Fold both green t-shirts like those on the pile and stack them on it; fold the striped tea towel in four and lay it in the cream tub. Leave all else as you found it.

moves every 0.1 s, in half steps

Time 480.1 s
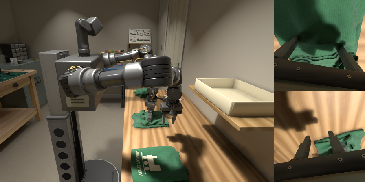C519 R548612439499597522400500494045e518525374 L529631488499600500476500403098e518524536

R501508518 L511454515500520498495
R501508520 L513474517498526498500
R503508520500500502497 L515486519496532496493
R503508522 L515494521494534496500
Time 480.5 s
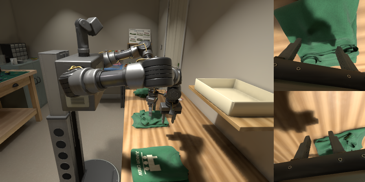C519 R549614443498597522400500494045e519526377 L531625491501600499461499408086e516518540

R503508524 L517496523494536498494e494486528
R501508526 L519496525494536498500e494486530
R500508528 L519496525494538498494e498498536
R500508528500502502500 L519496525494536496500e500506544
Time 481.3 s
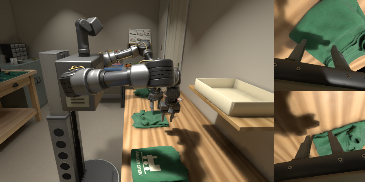C519 R549617452497597522400498495042e523529386 L538624500503600491425496434062e515518553

R502512530500500502497 L521498523494536496494e498514540
R502514532500500502497 L521500523494536496500e496512534
R502516532 L521500521494536496494e496512534
R500516532 L519500519494536498500
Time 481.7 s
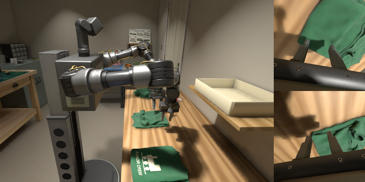C519 R550620459496597522400497495039e525531392 L542623505502599486410496457049e515520560

R502518532 L517500515494536498495
R502522532500500502500 L517508515492536498500e499518522
R504528534 L517516513492536500496e503534524
R504534536500500504500 L515528513492536500500
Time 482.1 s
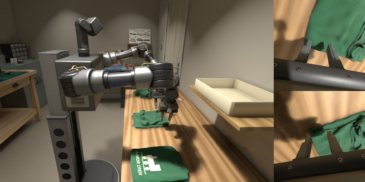C519 R550624465495597522400496495039e526534399 L546625507499598481402495479040e515524564

R504534536 L515530511492534500500
R503524524 L510524507494522500500
R501510510 L504510502498510500500
hold
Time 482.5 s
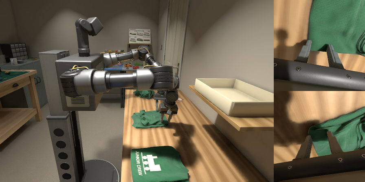C519 R551629470494597522400495495039e527538404 L548629509496597477400495495040e515528565

hold
hold
hold
hold
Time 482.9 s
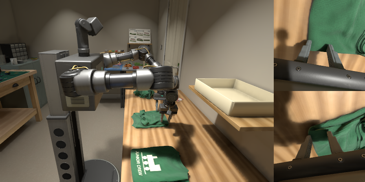C519 R551629470494597522400495495039e527538404 L548629509496597478400495495040e515528565

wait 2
R498506502 L500506500
R498512504 L500512502
R496516504 L498518502
R498516504 L498516502
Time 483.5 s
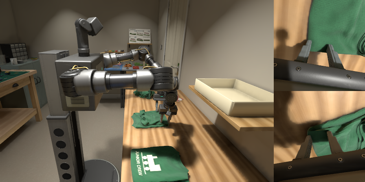C519 R550631470494597522400495495039e527539405 L548631509496597478400495495040e516529565

R498516504 L498516502
R498516504 L498516502498498500500
R498512502 Le499516510
hold
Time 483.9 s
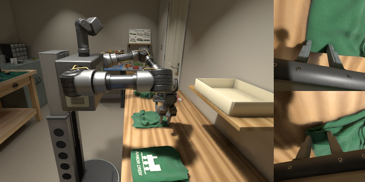C519 R550633471494597522400495495039e527541405 L547634509496597477400495494040e516532566

hold
hold
hold
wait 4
R498504500 L500504498
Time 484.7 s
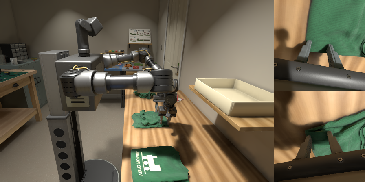C519 R550634471494597522400495495039e527541405 L547634509496597477400495494040e516532566

R498506502
R500508502 L498506498
R500508502 L500506500
R500510502
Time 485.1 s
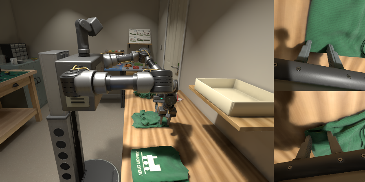C519 R550635471494597522400495495039e528542406 L547635509496597477400495494040e516533566

R500508502502498500500 L500504500
R500506502 L498504498
R500506500500500500495 L500506498500500500495
hold
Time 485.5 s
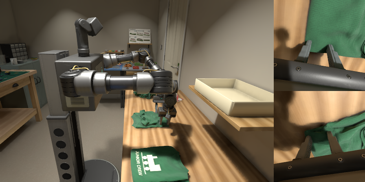C519 R550635471494597523400495495039e528543405 L547635509497597477400495494040e516533566

R500506502 L500506500500502500495
hold
hold
R498508500 L498506500
hold
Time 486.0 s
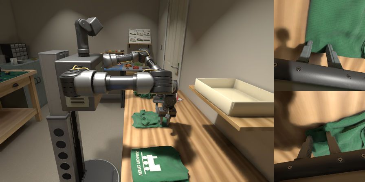C519 R550635471495597522400496495035e528543406 L547635509497597477400496495035e516533566

hold
R500508502500500502495 L500506498500498502494
hold
L498508500
L498508500
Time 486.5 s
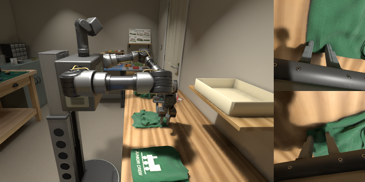C519 R550635472494597522400495495030e528543406 L547635509497597477400495494030e516533566

hold
hold
R498508500500498502494 L498506500500502502494
L498508500
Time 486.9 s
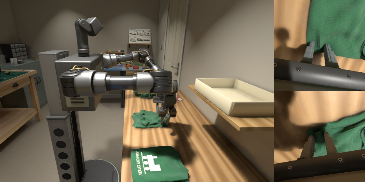C519 R550635472494597522400495495025e528543406 L547635509497597477400495495025e516533566

hold
hold
R498508500500500502494 L498506500500500502495
L498508500
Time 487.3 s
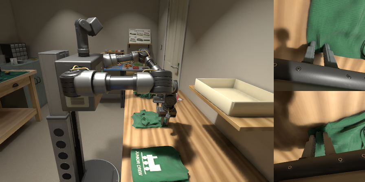C519 R550635472494597522400495495020e528543406 L547635509497597477400495495021e516533566

hold
hold
R498510500500500500494 L498508500502500500493
hold
R498508500
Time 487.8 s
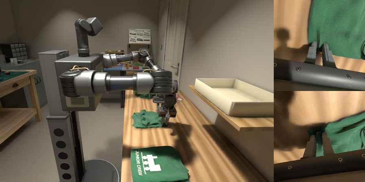C519 R550635472494597522400495495016e528543406 L547635509497597477400496495015e516533565

L498506500500500502500
R498508500500500502494 L498508500500500502494
hold
R498508500500500502495 L498508500500500502497
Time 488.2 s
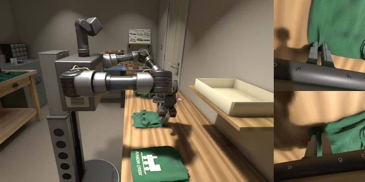C519 R550635472494597523400495495012e528543406 L547635509497597477400496495010e516533565

hold
hold
hold
R498510500
hold
L498508500
R498508500
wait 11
R500510500
hold
hold
R498508500 L498510500
hold
L498508500
hold
hold
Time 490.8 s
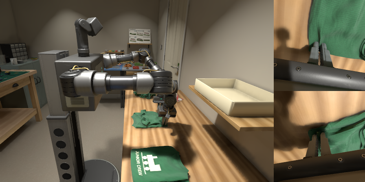C519 R550635472494597523400495495008e528543406 L547635509497597477400495495006e516533565

R498510500
hold
hold
R498508500
hold
hold
L498510500
hold
L498508500
R500510500
hold
hold
R498508500
hold
hold
L498510500
hold
L498508500
R500510500
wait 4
R498508500
L498510500
hold
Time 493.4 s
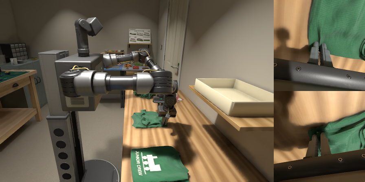C519 R550635472494597523400495495008e528543406 L547635509497597477400495495006e516533565

L498508500
hold
hold
R498510500
hold
hold
R500508500
hold
L498510500
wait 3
L498508500500500502496
L498508500500500502497
R498506500500500500504 L498506500500500502505
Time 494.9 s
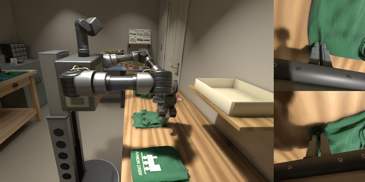C519 R550635472494597523400495495008e528543406 L547635509497597477400495495004e516533566

R498508500
R500508500500498500510 L500506500500500500506
hold
R502506500500500502506 L500504500500500500506
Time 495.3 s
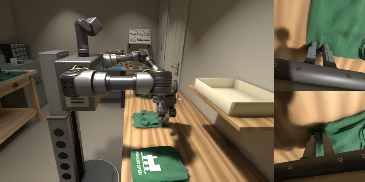C519 R550635472494597523400495494017e528543406 L547635509497597477400496495017e516533566

hold
R500504500500500502506 L502504500500500502507
hold
R500504498500500500507 L500504500500500500506
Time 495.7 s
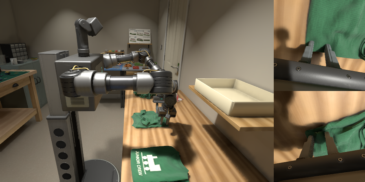C519 R549635472493597523400495495028e528543406 L547635509496597477400495495028e516533566

L500504500500500500500
R502504500500500500506 L500504500500500500506
hold
hold
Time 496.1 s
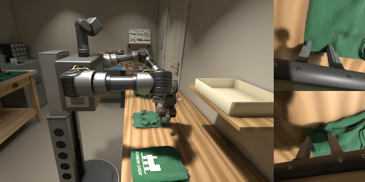C519 R550635472494597523400495495040e528543406 L547635509497597477400495495039e516533566

hold
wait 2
R500494498 L502496502500500502500
R500486498500500502500 L502488502500500504503
R502478498500500504500 L502482502500500504503
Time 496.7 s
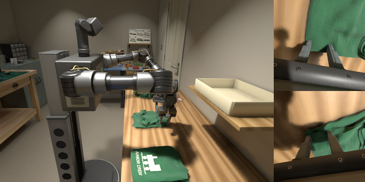C519 R550634471493597523400494495040e527542405 L547634509495597477400494495040e516533566

R502478500 L500480500500500504500
R502480500500500504500 L500484500500500504500
R502488500498500504503 L502488502500500504500
R506494498498500504500 L504494502500500506500
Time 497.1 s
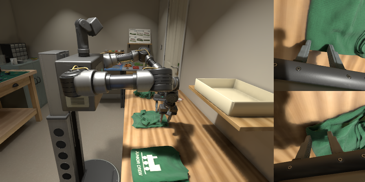C519 R550631471490597522401491495042e527540406 L547631509493597477401491495042e516531566

R508498498500500504504 L508498502500500506500
R510500499500500506500 L512500501500500506500
R514500501500500506500 L514502501500500504504
R518500501500500506500 L518500501500500506500
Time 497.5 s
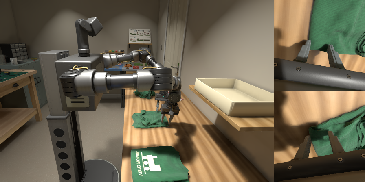C519 R552630471487597522401488495044e527540408 L549631509490597477401488495042e516531564

R520500501 L520500503
R514500501500500502500 L516500501500500504500
hold
hold
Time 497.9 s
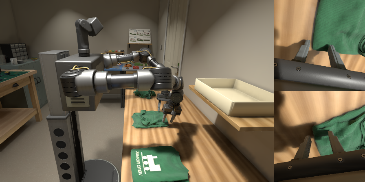C519 R555630471486597522401486495044e527541411 L552631510487596477401485495046e517532561

hold
hold
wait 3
R500506500 L500506500500500498500
R498514500500500498500 L500512500500500496500
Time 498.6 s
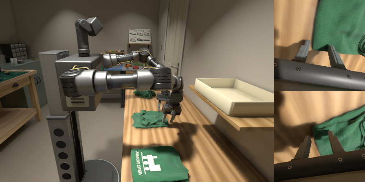C519 R555631471486597522401487495044e527541411 L552631510487596477401486495046e517532561

R498520500500500496500 L498516500500500494500
R498520500 L498516500500500494500
R498518500500500496500 L498516500500500494500
R498516500500500494500 L498516500502500494500
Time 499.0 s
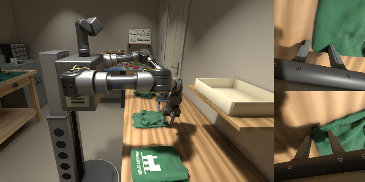C519 R554634471488597522401489495044e528543410 L552634510491597477401489495046e517534562

R498510500
hold
hold
hold
R500502500 L500502500
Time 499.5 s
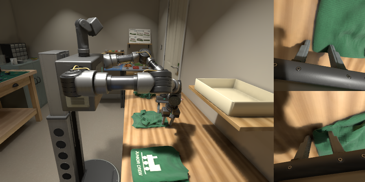C519 R554635471490597522401491495044e528544409 L552635510492597478401491495046e517534562

R500506500 L500504498
R500508500
R498508502 L500504498
R498508502 L500504500
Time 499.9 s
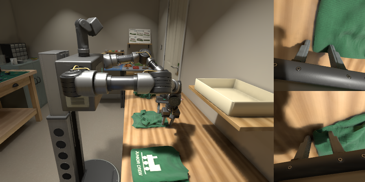C519 R554636471490597522401491495044e528544410 L552636509492597478401491495046e517535562

hold
R498506500500500500497 L498504500500500500495
R496506500500500502500 L496504500500500502500
R494506502500500502492 L494506500498500504490
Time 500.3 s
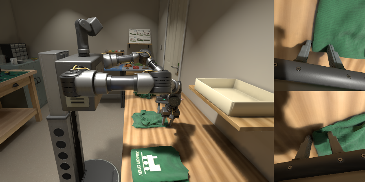C519 R554636471489597522401490495037e528545410 L551636509492597478401490495037e518535562

R494506502500500504500 L494504500
R494506500500500504495 L494504500500500504494
R494506500 L494504500
R494506500500500504494 L494506500500500504495
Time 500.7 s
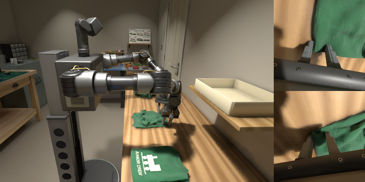C519 R553636471487597522401488495027e528545410 L550636509489597477401488495027e518535562

R492506500 L494506500500500504500
R492508500500500506495 L494506500500500506494
R492506500500498506500 L494506500500500508500
R494508500500500508494 L494506500500500508494
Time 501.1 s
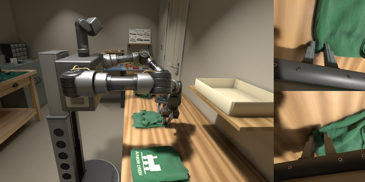C519 R551636471484596522401484495022e528545410 L549636509486596477401485495022e518536561

R492506500499500510500 L492506500499500510500
R492506500497500512494 L492506500499500512493
R492506500497498514500 L492506500499500514500
R494506500499500512494 L494506500499500512494
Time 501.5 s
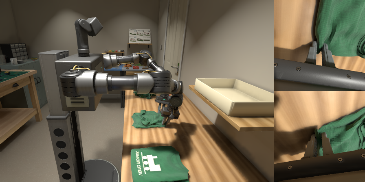C519 R550636471476595521403476495010e528546413 L548636509479595476403477495010e518537559

R496506500
R498508500500500502500 L498506502
hold
R498506500498500500495 L498508502502500500495
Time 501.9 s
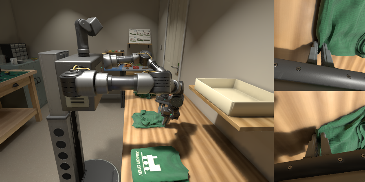C519 R550636471474594521403475495007e528546414 L548636509477594476403475495008e519537558

R500506500500500500495
hold
L500506502
hold
L500508502
R500508500
hold
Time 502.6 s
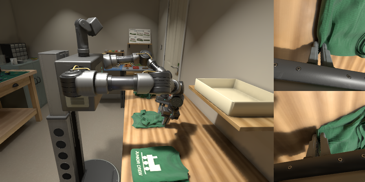C519 R550636471474594522403475495007e528546414 L548636509477595477403475495008e519537558

hold
R500506500
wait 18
R498496500498500498500 L498496502500498500500
R496484500498500496500 L496484502500498498500
R494472500498500494500 L494474502500498496500
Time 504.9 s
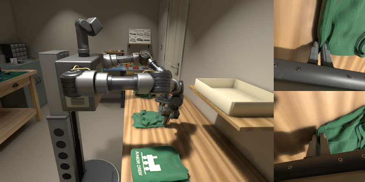C519 R550636471475594521403475495007e528545413 L547635509477595476403475495007e518536559

R490462499498500492500 L492464502500500494500
R488454499498500492500 L490454499500500492500
R486446499501500490500 L488448499501500490500
R484440499501498490500 L486442499501500490500
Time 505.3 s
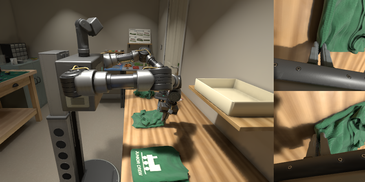C519 R548627471481596521402481495007e527540409 L546627509482596477402481494007e516530563

R480436499501500490500 L482436499501500490500
R476432499501500490500 L478432499501500490500
R476430499501500490500e490446469 L474428499501500490500
R474430501501498490500 L474430499501500490500
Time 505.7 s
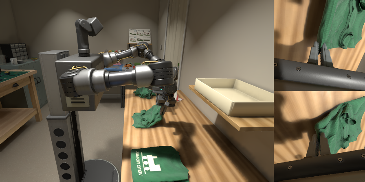C519 R544615471487597521401488495007e526531403 L542615509489597477401487494007e512520569

R474432499500500492500 L474432499501500490500
R470436500500500492500 L472436498500500492500
R468436498500500492500 L468436498500500492500
R466438498500500492500 L466436498500500492500
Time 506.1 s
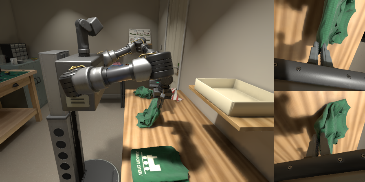C519 R539604471492597521400493495007e524522399 L538604509494597477400493494007e507511573

R464438498500500492500 L464436498500500492500e469450518
R464438498500500492500 L464438498500500492500e467450516
R466438498500500492500 L466438498500502492500
R472440498500500492500 L472440496500502492500
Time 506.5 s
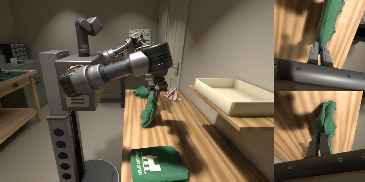C519 R533592471498598522400499495007e521514396 L531592508500597478400498494007e501503576

R476440499500500492500 L478440499500500492500
R482442499500500492500 L482442499500500492500
R486444499500498492500 L486444499500500492500
R490444501500498492500e476452497 L490444499500500492500
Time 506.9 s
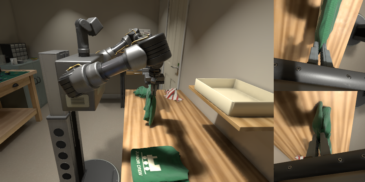C519 R528579470504597522400505495007e517507394 L527579508506597478400505495007e496496578

R492446500500500492500e470444498 L492444500500500492500
R492444500500500492500e464438498 L492444500500500492500
R492446500500500492500e466446498 L494446500500500492500
R496446500500500492500 L496448500500500492500
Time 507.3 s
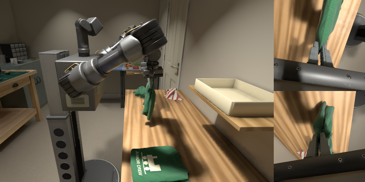C519 R527569470509597522401510494007e511496394 L525569508511597478401510494007e490489579

R498450500500500492500 L498452500500500492500
R502466500 L500466500
hold
hold
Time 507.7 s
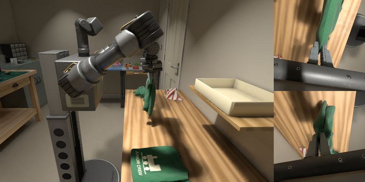C519 R526562470512597523401514494007e508492393 L525562508514597478401513494007e487486579

hold
hold
R498500500
hold
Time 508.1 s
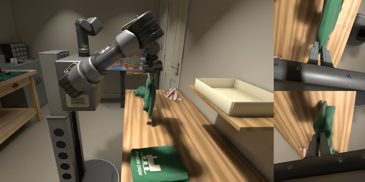C519 R527563470512597523401514494007e508492393 L525563508514597478401513494007e487486579

hold
hold
hold
hold
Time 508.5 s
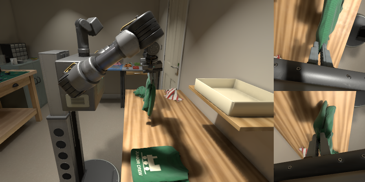C519 R527563470512597523401514494007e508492394 L525563508514597478401513494007e487486579

hold
hold
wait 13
B500500499
B500500493
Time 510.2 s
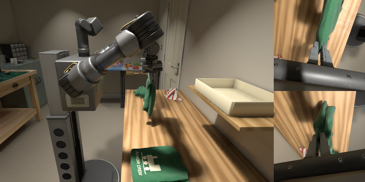C519 R526563470512597523401514494007e508492393 L525563508514597478401513495007e487486579

B500500483
B500500470
R500500496 L500500494 B500500458
R500500494 B500500447
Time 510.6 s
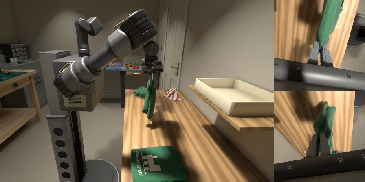C519 R526563460514597521401514503007e502492387 L528563498512597477401513504007e495486573

B500500437
L500498498 B500500429
R498498498 B500500425
B500500420
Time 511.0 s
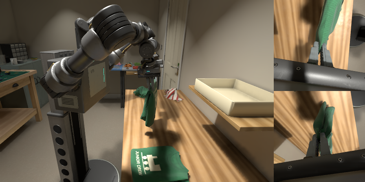C519 R522563440518597519403514520007e484492371 L530563477508597475403513521007e512486555

R498498498500502500500 B500500417
L498500498 B500500416
B500500419
B500500422
